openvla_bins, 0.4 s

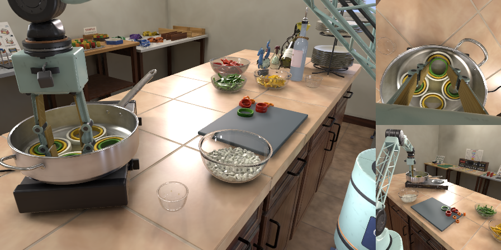R -279 67 694, -1 90 43, -100 3 -8, 64. Base. Camera 493, 0 -90 -43

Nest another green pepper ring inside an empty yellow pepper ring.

128 129 128 128 128 128 88 128 128 128
